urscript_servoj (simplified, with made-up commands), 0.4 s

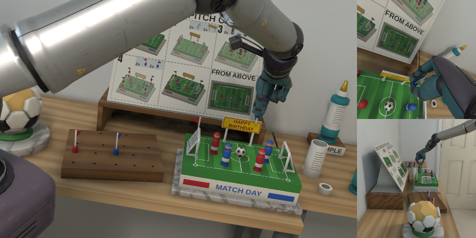R joints 49 60 36 58 -12 37 -28, 692 -302 186, 1 5 -100, 100 -2 1, 6, tips 15 35 124, 24 54 126, 7 58 125, -10 41 59, -22 40 54. Torso joints 715. Camera -269 -376 540, 88 25 -40, 34 -93 15
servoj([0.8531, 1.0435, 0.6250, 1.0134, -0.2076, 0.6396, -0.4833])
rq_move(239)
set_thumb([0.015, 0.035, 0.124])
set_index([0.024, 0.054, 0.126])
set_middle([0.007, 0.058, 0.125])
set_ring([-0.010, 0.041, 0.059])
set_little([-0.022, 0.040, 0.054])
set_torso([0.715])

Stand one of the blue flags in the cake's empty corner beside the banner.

servoj([0.7251, 1.2821, 0.4801, 0.6257, -0.2244, 0.6716, -0.3190])
rq_move(255)
set_thumb([0.016, 0.040, 0.123])
set_index([0.023, 0.050, 0.125])
set_middle([0.006, 0.057, 0.124])
set_little([-0.021, 0.040, 0.054])
